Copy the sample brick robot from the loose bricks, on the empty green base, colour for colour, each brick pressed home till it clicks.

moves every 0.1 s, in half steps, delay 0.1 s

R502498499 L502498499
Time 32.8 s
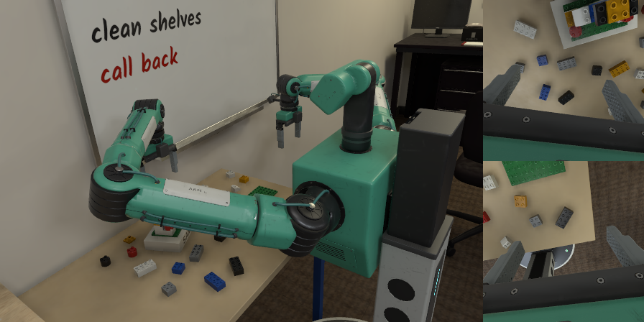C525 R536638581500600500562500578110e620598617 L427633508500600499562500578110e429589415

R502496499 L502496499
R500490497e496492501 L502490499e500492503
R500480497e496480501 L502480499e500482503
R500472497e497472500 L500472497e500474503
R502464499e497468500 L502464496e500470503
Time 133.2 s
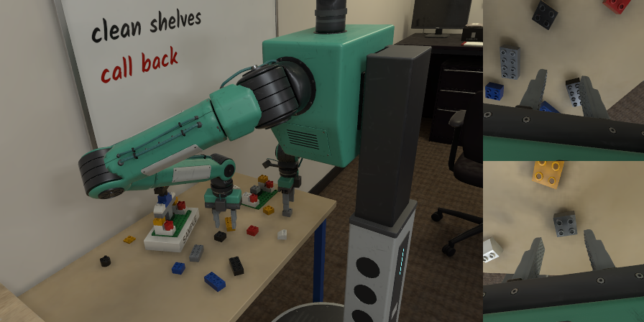C525 R531691553500600500541500591054e562597630 L475678503500600500598500482043e416590438

hold
R502500499
R500508503500502500500
R498516507
R495522506500504500500
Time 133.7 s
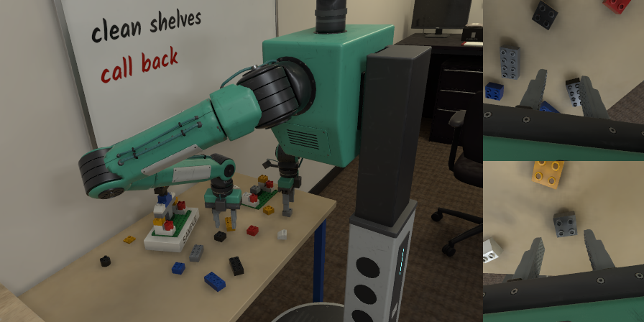C525 R531692553500600500541500591054e563597630 L475678503500600500598500482043e416590438

R496526505
R498528501
R500528500e491510492
R502520499
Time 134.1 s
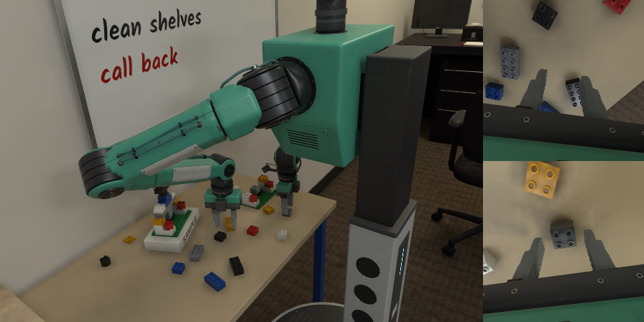C525 R530697554500600500543500590054e563599629 L475678503500600500598500482043e416590438

R502510499
R503504500
hold
hold
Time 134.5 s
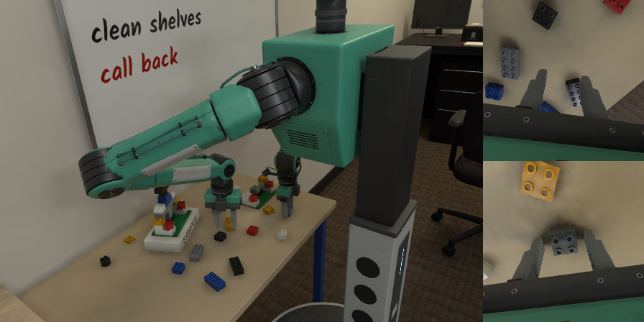C525 R530700555500600500543500590054e562601628 L475678503500600500598500482043e416590438

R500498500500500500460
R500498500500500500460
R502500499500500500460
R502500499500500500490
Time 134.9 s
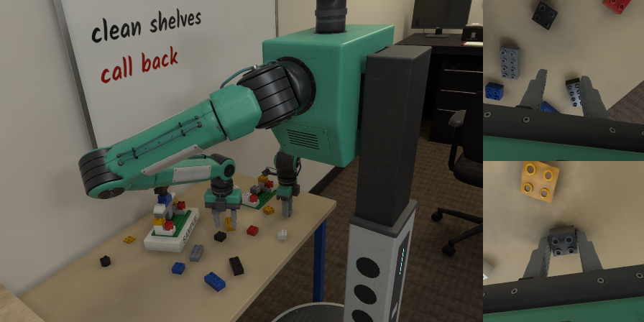C525 R530700555500600499543500590031e562600628 L475678503500600500598500482043e416590438

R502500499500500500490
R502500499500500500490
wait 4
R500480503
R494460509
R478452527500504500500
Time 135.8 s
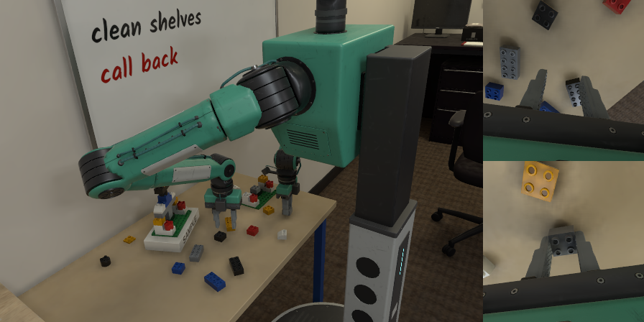C525 R529698555500600500543500590031e562600629 L475678503500600500598500482043e416590438

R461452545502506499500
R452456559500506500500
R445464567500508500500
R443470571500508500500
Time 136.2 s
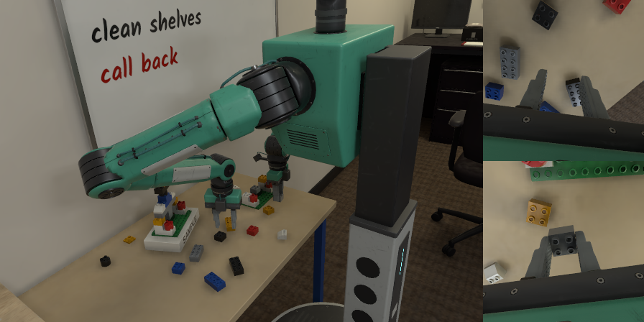C525 R521688566500600499546500589032e563590633 L475678503500600500598500482043e416590438

R442472572501506502500
R441476570501508502500
R443482571502508499500e490466507
R449496562500508500500e487478503
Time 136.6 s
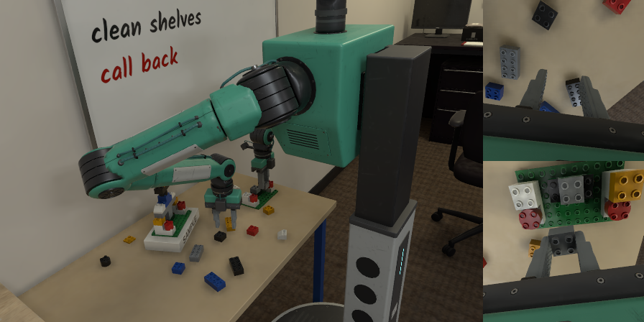C525 R508683582500600500552500586031e564581637 L475678503500600500598500482043e416590438

R458508547501506502500
R478518527501506502500
R494520509
R503512500500502500500
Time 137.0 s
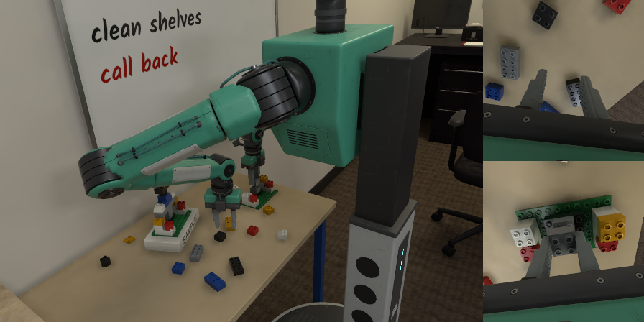C525 R500685591500600500556500583031e562578637 L475678503500600500598500482043e416590438

R503502498
hold
hold
R502502499
R502506499
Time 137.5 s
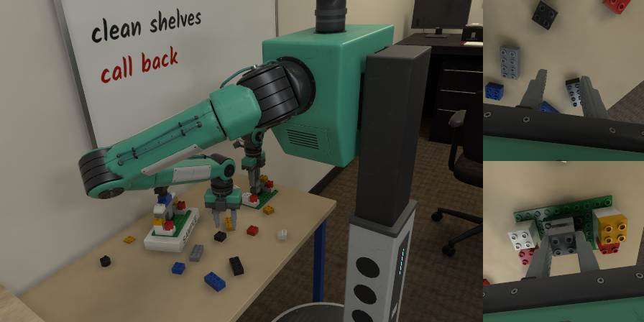C525 R500686590500600500556500583031e561579637 L475678503500600500598500482043e416590438

R502508499
R502506499
R502504499
R502504499
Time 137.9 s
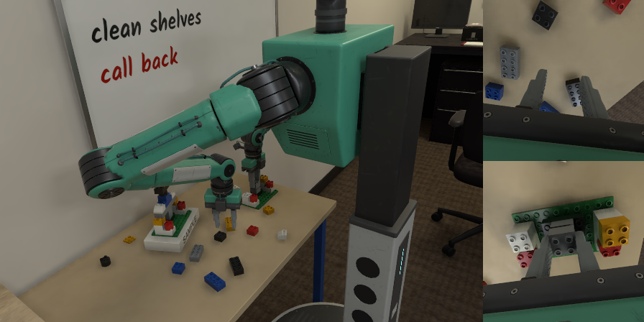C525 R501688591500600500556500583031e561580636 L475678503500600500598500482043e416590438

R502508499
R502512499
R502514499
R502512499
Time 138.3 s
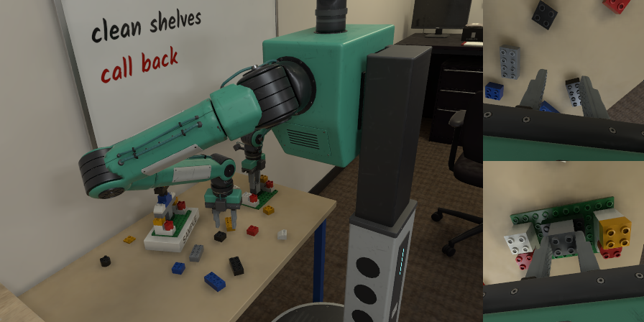C525 R501689591500600500556500583031e561581636 L475678503500600500598500482043e416590438

R502512499
hold
R502506499
R502502499
R502500499
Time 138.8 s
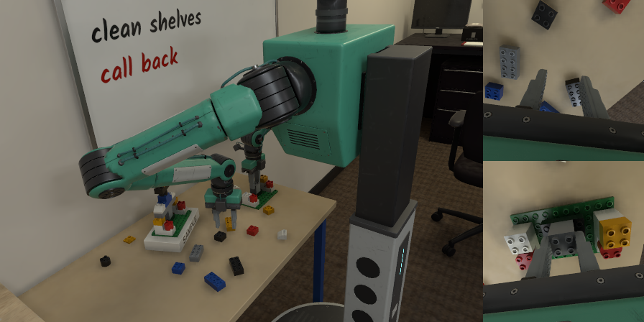C525 R501689591500600500556500583031e561581636 L475678503500600500598500482043e416590438

hold
hold
R503500498500500500513
hold
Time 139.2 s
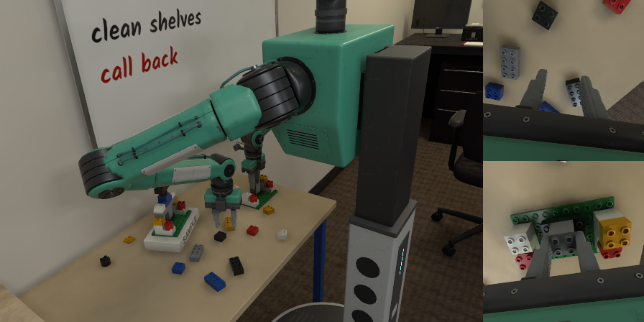C525 R500689591500600500556500583031e561581636 L475678503500600500598500482043e416590438

hold
hold
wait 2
R502476496
R506456488
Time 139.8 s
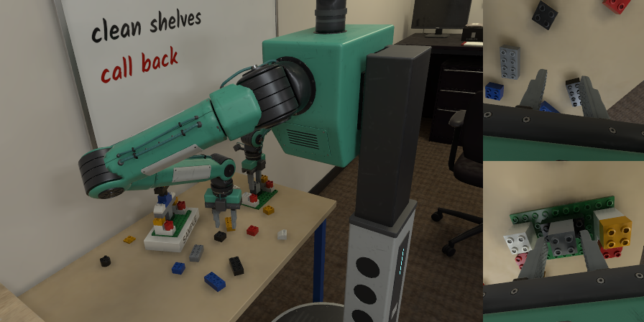C525 R501689590500600500556500583044e561581636 L475678503500600500598500482043e416590438

R517458457500510500500
R530474424500520500510
R537492407500524500500
R537504404500524500500
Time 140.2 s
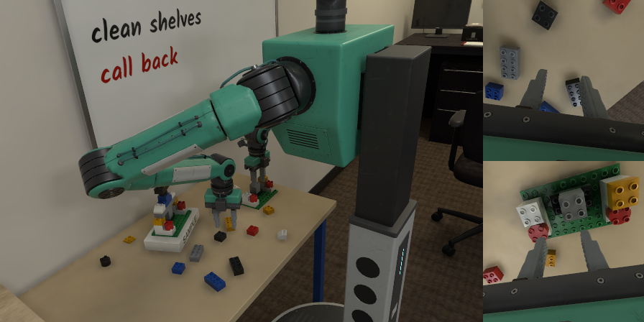C525 R505681579500600500564500577053e562580636 L475678503500600500598500482043e416590438

R535518408500524500500e473550475
R530530424500522500500
R520534450500518500500
R511532474500516500500
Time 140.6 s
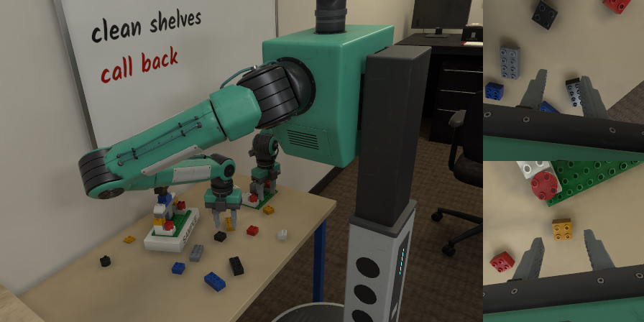C525 R512687560500600500577500564054e557593630 L475678503500600500598500482043e416590438

R506520491
hold
hold
hold
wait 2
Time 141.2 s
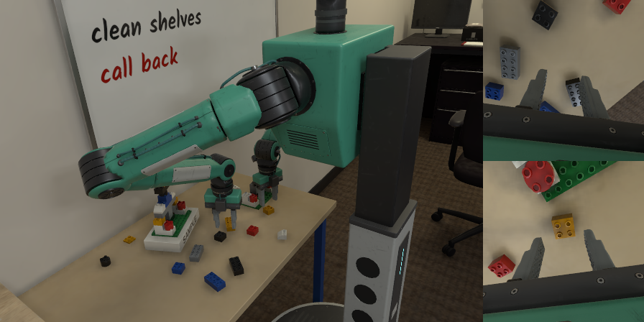C525 R512690559500600500579500561054e557596629 L475678503500600500598500482043e416590438

R501498502
hold
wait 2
R503518500
R501536502500502500500
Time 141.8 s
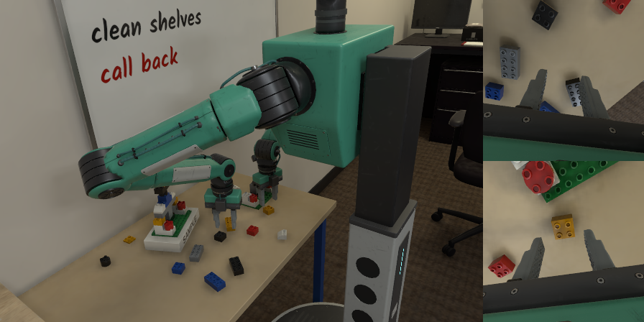C525 R512690560500600500579500561054e557595629 L475678503500600500598500482043e416590438

R500542500
R500538500
R503528500
R502514499
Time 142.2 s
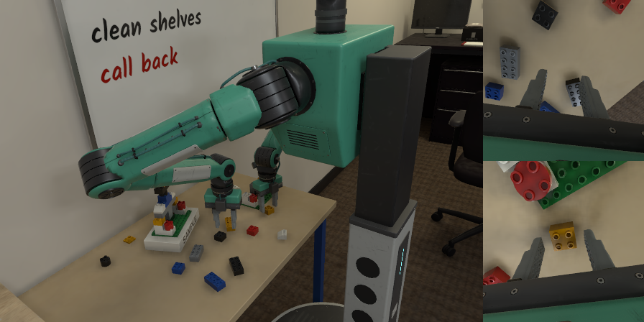C525 R512699560500600500580500560054e557600627 L475678503500600500598500482043e416590438

R502506499
hold
R502498499
R502498499500500500460
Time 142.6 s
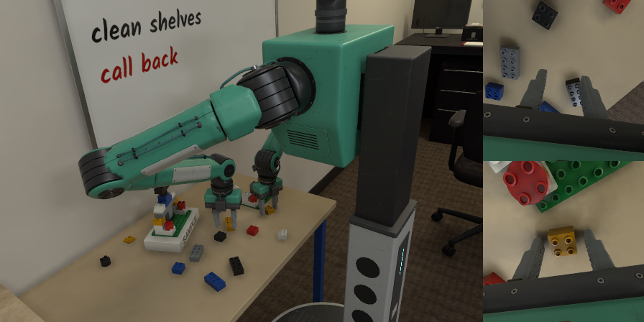C525 R512701560500600500580500560054e557601626 L475678503500600500598500482043e416590438

R502498499500500500460
R502498499500500500460
R502498499500500500469
hold
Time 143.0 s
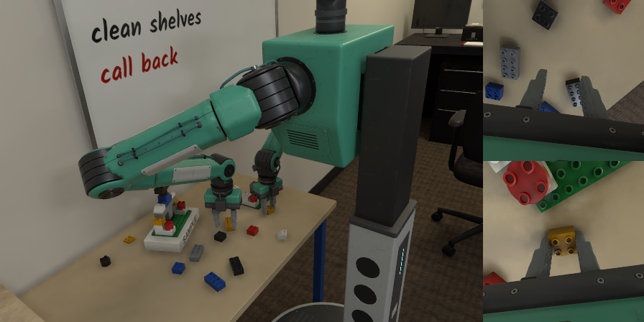C525 R512701560500600500580500560031e557601626 L475678503500600500598500482043e416590438

hold
R500480500
R498458501
R493438508500492500500
R485428517500484500500
